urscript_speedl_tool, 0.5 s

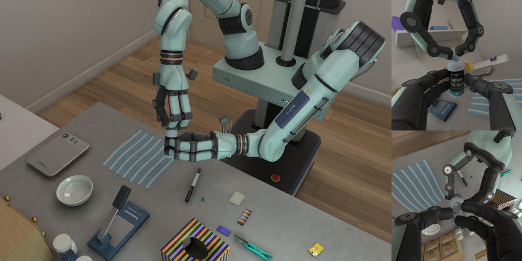R -73 637 689, -6 92 -40, 55 -30 -78, 6, tips 0 -17 159, 15 17 161, -15 7 158. L -60 688 673, -99 -10 -8, -11 40 91, 29, tips 0 25 176, 15 -26 177, -15 -26 178. Camera 843, 0 69 73, 100 0 0

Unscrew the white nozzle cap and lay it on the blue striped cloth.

speedl(in_tool([0.003, 0.010, -0.001, 0.00, 0.00, -1.62]), a=5) # right
rq_move(255) # right
set_thumb([0.000, 0.000, 0.000]) # right
set_index([0.000, 0.000, 0.000]) # right
set_middle([0.000, 0.000, 0.000]) # right
speedl(in_tool([0.000, 0.000, 0.000, 0.00, 0.00, 0.00]), a=5) # left
rq_move(232) # left
set_thumb([0.000, 0.000, 0.000]) # left
set_index([0.000, 0.000, 0.000]) # left
set_middle([0.000, 0.000, 0.000]) # left
